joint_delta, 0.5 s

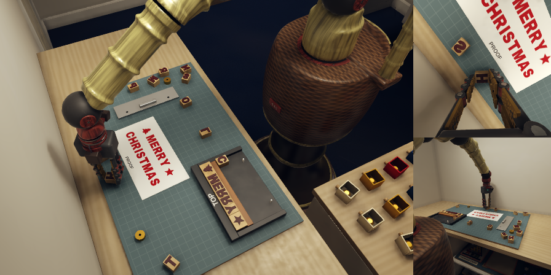R joints 0 52 20 54 0 53 -56, 798 -3 45, 0 -1 -100, -83 56 0, 33. Torso joints 245. Base. Camera 821 562 887, -31 -51 -80, -86 52 0

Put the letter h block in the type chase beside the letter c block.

R495444509541499506490495 B500500500
